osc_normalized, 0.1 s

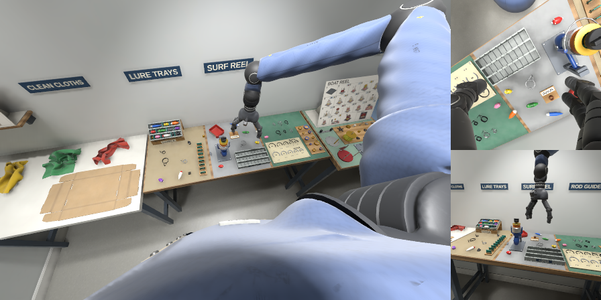R 670 -300 241, -1 0 -100, 61 79 -1, 132, tips 0 -78 177, 15 76 179, -15 76 179. Head -15 56. Camera 126 -26 938, 53 -14 -83, -26 -97 0

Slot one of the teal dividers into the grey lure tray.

[0.129, 0.093, -0.040, -0.004, -0.001, -0.094, -0.53, 0.000, 0.006, 0.000, 0.000, -0.015, 0.000, 0.000, -0.015, 0.000, 0.000, 0.000]
